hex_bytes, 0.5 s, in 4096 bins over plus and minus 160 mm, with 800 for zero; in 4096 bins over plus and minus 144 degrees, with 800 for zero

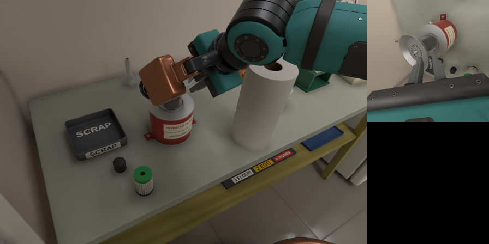R 35 326 461, -37 79 49, 47 62 -63, 21. Camera 541, 3 70 71, 100 -5 0

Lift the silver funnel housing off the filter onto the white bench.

7FC7FB972800800800D02
